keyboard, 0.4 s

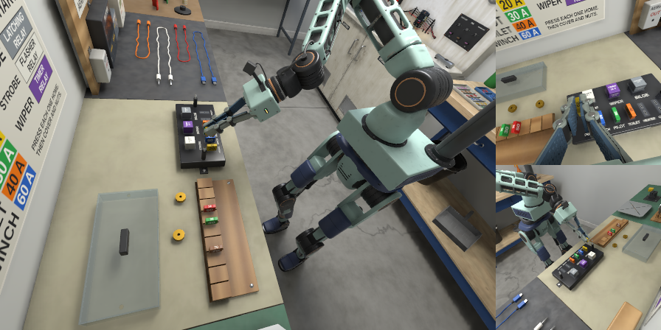R -3 440 468, -73 66 -18, -23 0 97, 7. Base. Camera 1445, 17 77 62, 98 -21 0

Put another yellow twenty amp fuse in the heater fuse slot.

> a14 f1 w89 x7
